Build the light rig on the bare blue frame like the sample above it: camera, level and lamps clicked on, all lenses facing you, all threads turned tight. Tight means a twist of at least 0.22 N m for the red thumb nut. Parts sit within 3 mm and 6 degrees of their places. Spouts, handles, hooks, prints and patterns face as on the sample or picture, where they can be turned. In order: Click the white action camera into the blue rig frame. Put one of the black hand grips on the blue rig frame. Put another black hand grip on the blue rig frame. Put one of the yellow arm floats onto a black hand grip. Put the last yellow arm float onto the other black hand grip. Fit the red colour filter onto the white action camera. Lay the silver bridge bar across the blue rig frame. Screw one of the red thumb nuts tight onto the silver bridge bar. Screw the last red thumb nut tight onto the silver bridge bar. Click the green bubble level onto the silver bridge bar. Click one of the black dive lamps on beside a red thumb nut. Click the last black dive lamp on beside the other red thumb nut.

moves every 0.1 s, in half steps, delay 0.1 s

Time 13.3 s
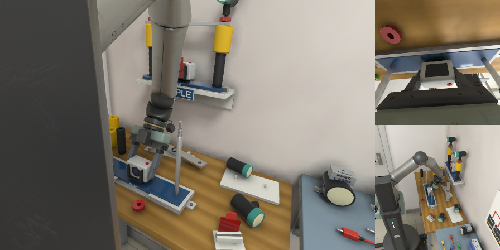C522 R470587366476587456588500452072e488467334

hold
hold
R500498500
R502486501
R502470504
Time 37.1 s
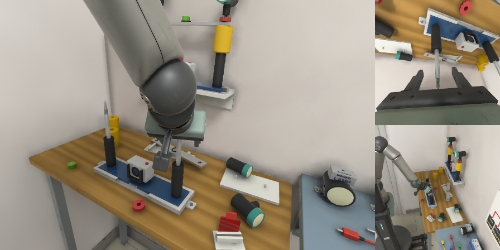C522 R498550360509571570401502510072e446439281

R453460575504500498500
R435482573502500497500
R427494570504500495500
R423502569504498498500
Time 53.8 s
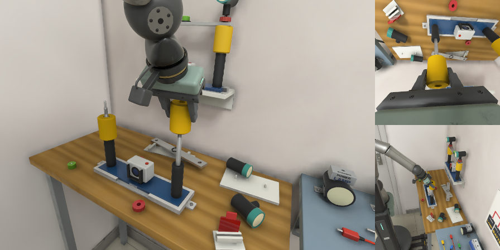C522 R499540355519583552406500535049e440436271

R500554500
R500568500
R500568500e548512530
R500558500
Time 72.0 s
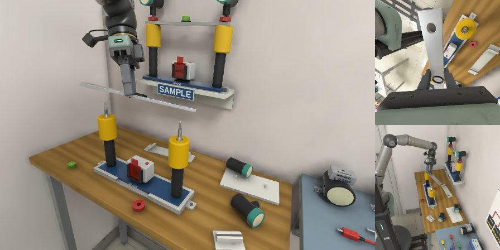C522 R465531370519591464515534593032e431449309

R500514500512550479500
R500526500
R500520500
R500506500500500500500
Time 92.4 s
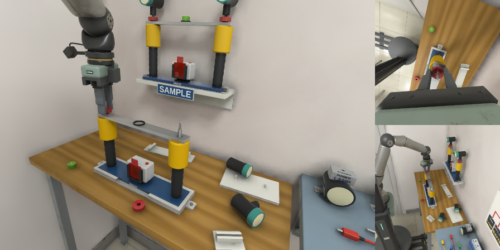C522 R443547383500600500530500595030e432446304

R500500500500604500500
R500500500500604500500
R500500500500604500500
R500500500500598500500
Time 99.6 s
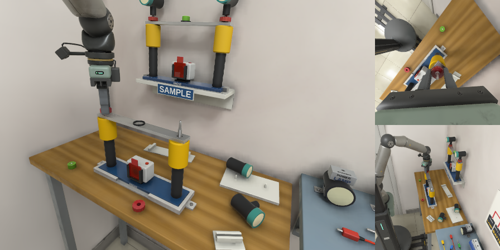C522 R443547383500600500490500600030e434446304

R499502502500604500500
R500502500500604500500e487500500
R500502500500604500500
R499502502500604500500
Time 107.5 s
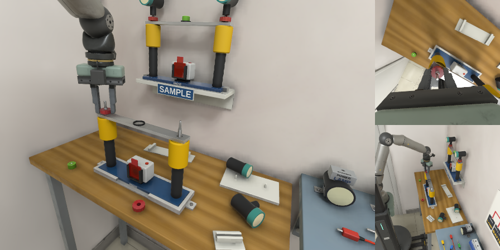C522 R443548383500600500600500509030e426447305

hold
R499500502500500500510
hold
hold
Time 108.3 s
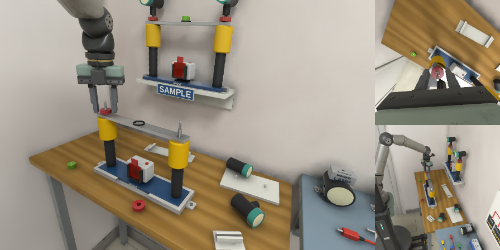C522 R443548383500600501595499532040e427446305

R500500500500400500500
R500500500500400500500e525498497
R501500498500398500500
R501500498500398500500
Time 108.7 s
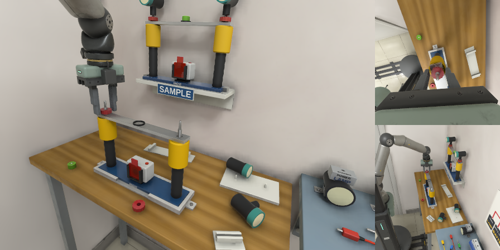C522 R443548383500600501545499589040e432446304

R497500500500398500500
R500500500500398500500
R502500501500398500500
R500500500498398499500
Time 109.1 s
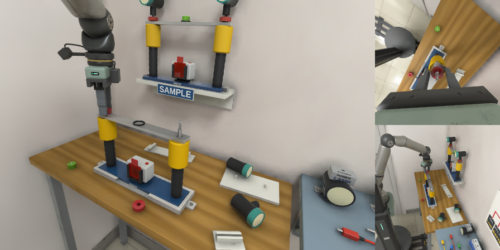C522 R443548383500600501468499595040e435446304

R500500500498400499500e521502499
R500500500500400500500
R500500500500398500500
R500500500500398500500
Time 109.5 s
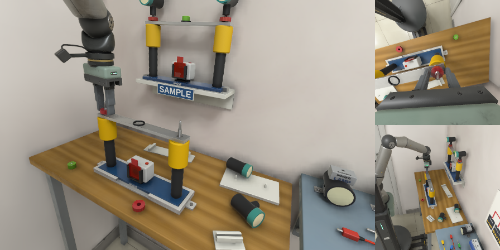C522 R443548383500600500410500545040e440446303

R500500500500398500500
R500500500500398500500
R500500500500400500500e524502499
R501500498500400500500
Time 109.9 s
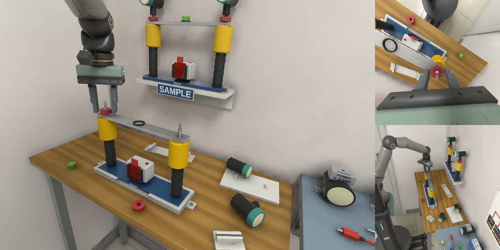C522 R443548383500600500405500468040e444446303

R501500498500398500500
R497500500500398500500
R500500500500398500500
R500500500501398498500e526506500
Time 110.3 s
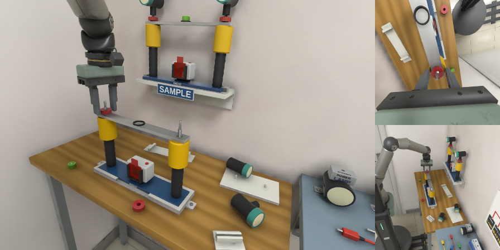C522 R443548383500600500455500411040e448447303

R500500500501398498500
R502500501500422500500
R500500500500464500500
hold
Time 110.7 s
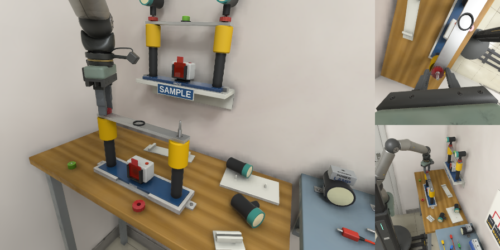C522 R443548383500600500509500400040e452448303

R500500500
R500500500500502500460
R500500500
hold
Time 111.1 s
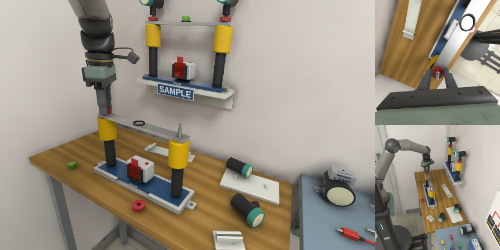C522 R443548383500600501509501400030e452448303

hold
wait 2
R500500500500544500500
R500500500500590500500
R500500500499604502500
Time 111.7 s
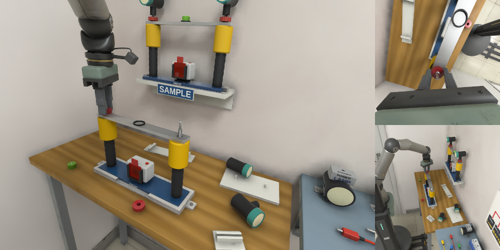C522 R443548383500600501475501403030e449447303

R500500500499604502500
R500500500500604500500
R500500500500604500500e486498502
R500500500500604500500
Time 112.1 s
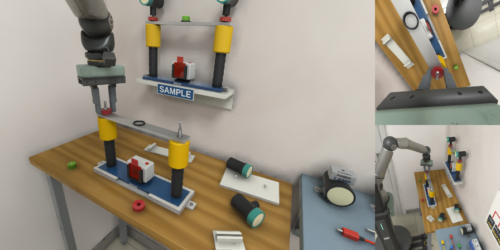C522 R443548383500600500413500451030e445447303

R500500500502604501500
R497500500502606501500
R499500502502606501500
R500500500502604501500
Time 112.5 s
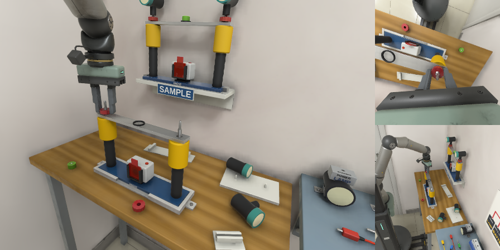C522 R443548383500600500405500530030e440446303

R500500500502604501500
R499500502502604501500e489500501
R499500502502604501500
R499500502502606501500
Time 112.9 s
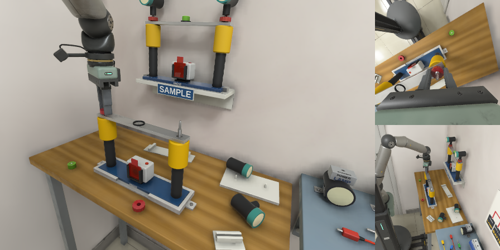C522 R443548383500600500455500589030e436446304

R499500502502606501500
R499500502502604501500
R499500502502604501500
R499500502502604501500
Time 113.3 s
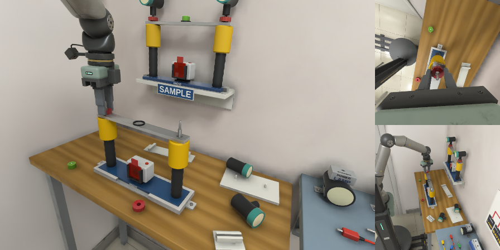C522 R443548383500600500534500594030e432446304

R499500502502604501500e487500500
R499500502502606501500
R499500502501600498500
R499500502500562500500
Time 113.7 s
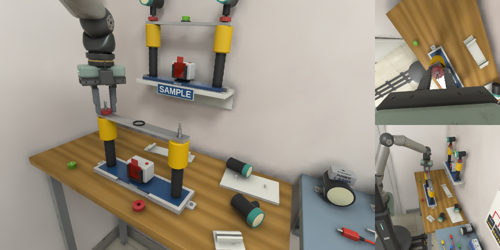C522 R443548383500600500590500544031e428446305

R500500500500524500500
hold
hold
R500500500500504500517
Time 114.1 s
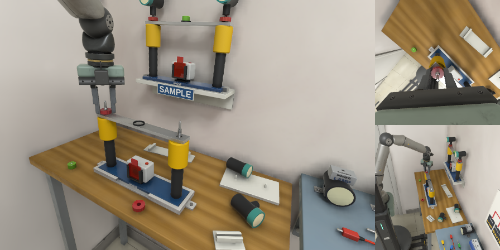C522 R443548383500600500594500535031e428447305

hold
hold
hold
hold
hold
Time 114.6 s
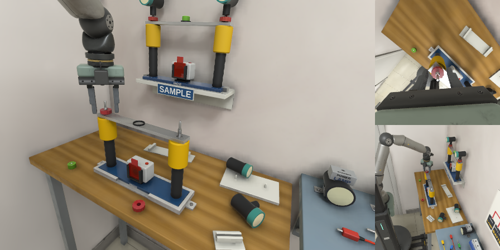C522 R443548383500600500594500534048e428447305

R501478498
R501456498
R500448500
R499454502500492500500
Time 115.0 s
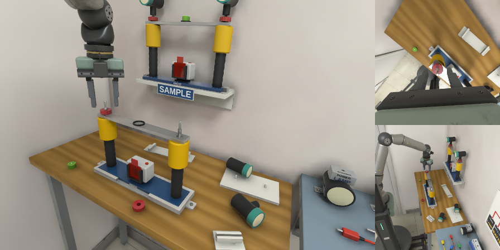C522 R443540383500600501594500534048e428445302

R500474500500458500500
R500492500500422500500
R500500500500406500500e520498498
R500500500500404500500
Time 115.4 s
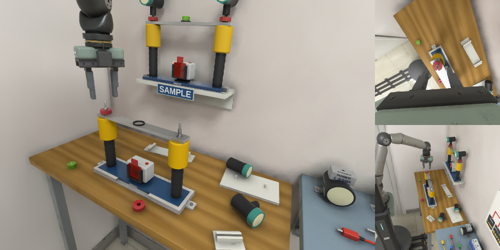C522 R443537383500600500566500575048e430444300

R501500498500404500500
R497500500500404500500
R500500500500402500500
R502500501500402500500
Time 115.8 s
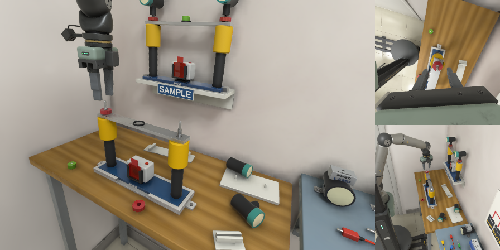C522 R443537383500600500497500600048e433444300

R500500500500404500500
R500500497500410500500
R504502482500436500500
R510504465500466500503
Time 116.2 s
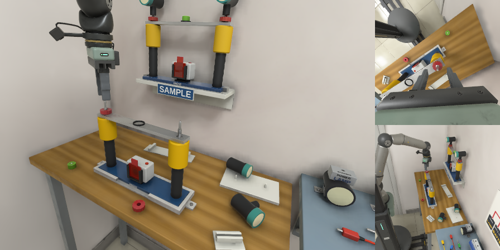C522 R443537382500600500438500578048e435443298

R516506444500474500500
R520508432500468500500
R520514432500466500500
R524522437500466500500
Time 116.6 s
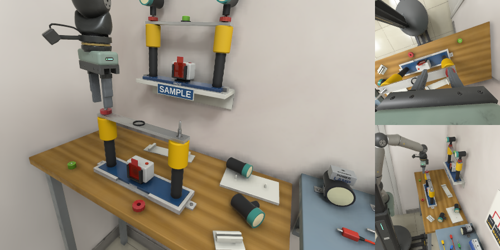C522 R447539368499600501421499562051e436439288

R528532445498466499500
R530538452498466499500
R529546459500464500500
R532552466500466500500
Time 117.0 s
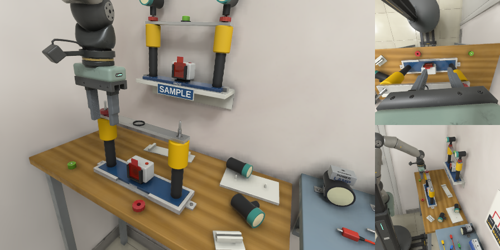C522 R454548357500600500408499538051e437438284

R535560472500466500500
R536564477500464500500e526510525
R537564478500466500500e531512529
R537566478500466500500e531514532
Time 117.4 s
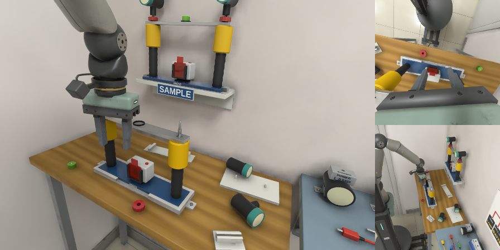C522 R462562351499600500401499512051e442440289

R535566479501464498500e531516535
R535564479501464498500e537520534
R536564477498466499500
R536564480500468500500
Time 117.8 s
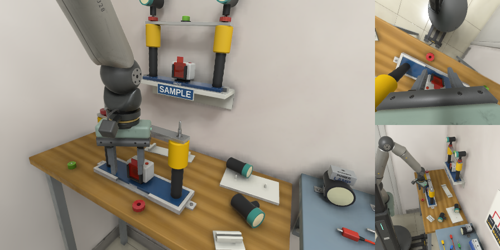C522 R470577346500600500401500485051e450445297

R528552484500474500500
R520536488500480500500
R511520493501488498500
hold
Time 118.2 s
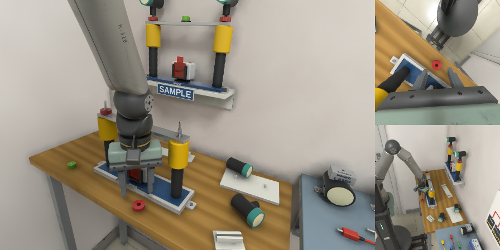C522 R474585343500600500405500469051e457448301

hold
hold
hold
R500514500
R500530500
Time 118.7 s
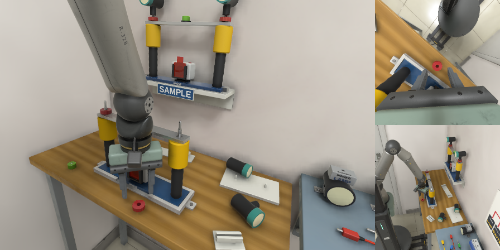C522 R474586343500600501405500469051e457449302

R502536501
R502534501498500499500
R500532500
R500528500
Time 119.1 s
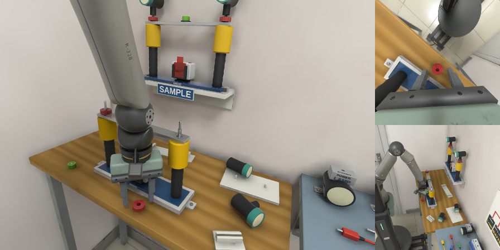C522 R474593344500600500405500469051e459454309

R501516498
hold
hold
R500500500500502500460
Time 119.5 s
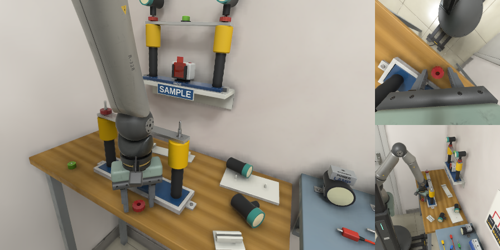C522 R474596343501600500405500469051e460455310

R500500500500500500460
R500500500500500500469
hold
hold
hold
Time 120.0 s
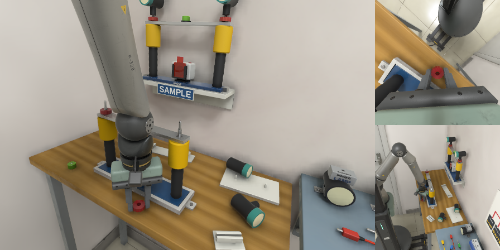C522 R474596343501600500405500470031e460455310

R500478500
R497456498500498503500
R493442487502492501500
R488436473500486500500
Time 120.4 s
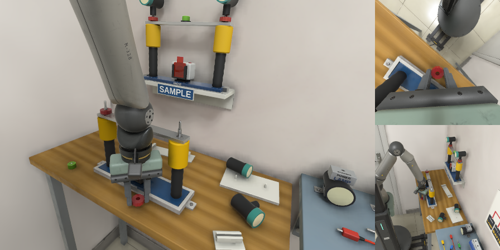C522 R474588342500600500405500467031e457449303

R481428462500476500500
R483420461500466500500
R496410479499464502500
R510402503499466502500
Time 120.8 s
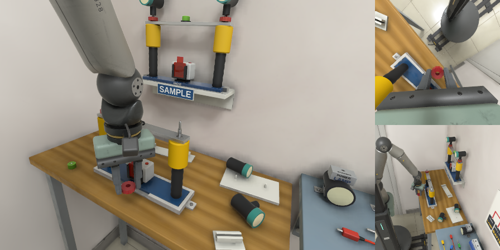C522 R471570335500600501415500447031e448440284

R521398522500466500500
R525398530500468500500
R525400533498470499500
R528402532500470500500
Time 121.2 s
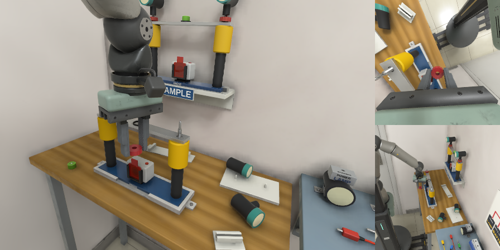C522 R476547341500600500431500427031e442437275

R540410534500466500500
R556426536500464500500
R576458539500464500500
R584486538500466500500
